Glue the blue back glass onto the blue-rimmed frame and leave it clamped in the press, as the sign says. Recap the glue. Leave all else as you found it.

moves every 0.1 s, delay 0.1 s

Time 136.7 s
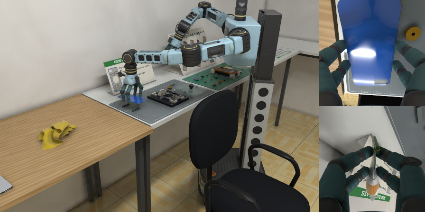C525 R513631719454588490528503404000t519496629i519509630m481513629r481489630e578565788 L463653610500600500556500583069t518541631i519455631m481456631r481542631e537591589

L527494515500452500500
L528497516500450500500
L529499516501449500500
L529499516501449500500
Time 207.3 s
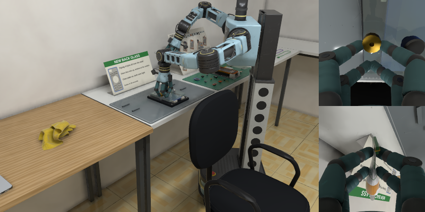C525 R513631719454588490528504404000t518496629i519509629m481513629r481489630e578565788 L505656624500600500570500572020t519518630i519482630m481493629r481503629e553592565

L496499498500527500500
L496499499500527500500
L496499499500527500500
L496499500501527500500
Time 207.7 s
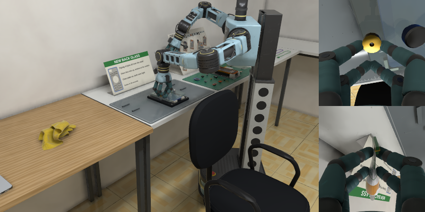C525 R513631719454588490528504404000t518496629i519509629m481513629r481489630e578565788 L504656623500600500588500547020t519518630i519482630m481493629r481503629e553592565

L496499500501527500500
L496499501501527500500e497495502
L496499501500527501500e497495502
L497499501500527501500
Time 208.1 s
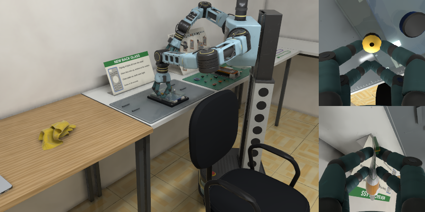C525 R513631719454588490528504404000t518496629i519509629m481513629r481489630e578565788 L503656622500600500597500524020t519518630i519482630m481493629r481503629e553591565

L497499502500527500500
L497499502500527500500
L497499502500527500500
L497499502500527500500
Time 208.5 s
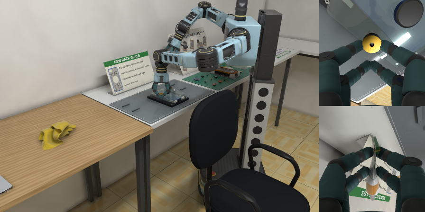C525 R513631719454588490528504404000t518496629i519509629m481513629r481489630e578565788 L501656622500600500600500497020t519518630i519481630m481493629r481503629e552590566

L497499502500527500500
Rt501510495i500484492 L497499502500527500500
L497499502500527500500
L497499502500527500500
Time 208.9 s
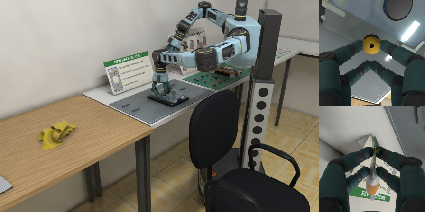C525 R513631719454588490528504404000t519496629i519509629m481513629r481489630e578565788 L500656623500600500595500469020t519517630i519482630m481493629r481503629e551590567

L497499502500527500500
L498499503500527500500
L498498502500523500500
hold
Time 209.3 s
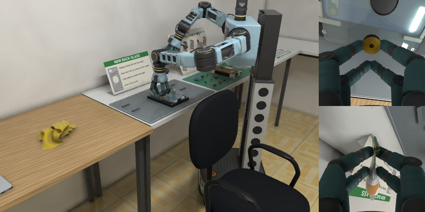C525 R513631719454588490528503404000t519496629i519509629m481513629r481489630e578565788 L499656624500600500583500444019t520517630i519482630m481493629r481503629e551590567

hold
hold
hold
hold
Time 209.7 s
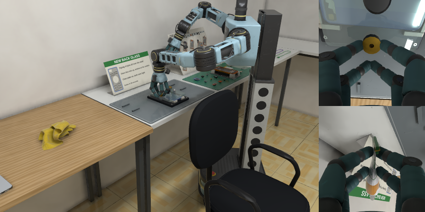C525 R513631719454588490528503404000t519496629i519509629m481513629r481489630e578565788 L498656624500600500578500437019t520517630i519482630m481493629r481503629e550590568

L501499500500500500500t499478490i500535479
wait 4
Lt499488496i500519492m500517491r500484490
Lt500499500i500499500m500499500r500499500
Lt500502500i500498500m500498500r500502500
Lt500504500i500496500m500496500r500504500
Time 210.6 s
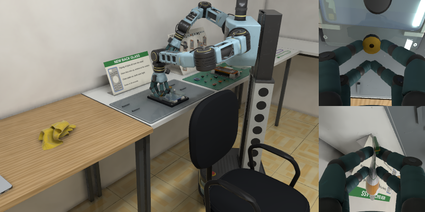C525 R513631719454588490528503404000t519496629i519509629m481513629r481489630e578565788 L498656624500600500578500438022t520518630i519480631m481492630r481504630e550590568

Lt500511500i500490500m500485500r500516500
Lt499511500i500490500m500484501r500520501
Lt499505500i500495500r500517501
Lt499499501i500500501m500493501r500510501
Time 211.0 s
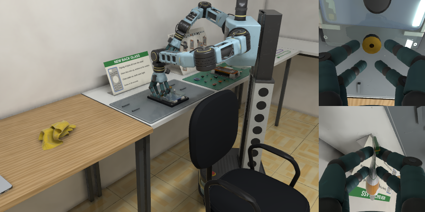C525 R513631719454588490528503404000t519496629i519509629m481513629r481489630e578565788 L498656624500600500578500437039t520528630i519473631m481481630r481516630e550590568

L502496500i500502500m500496500r500505500
L502490501i500502500
L502483504500495500500
L504479509500485500500m500499500r500501500
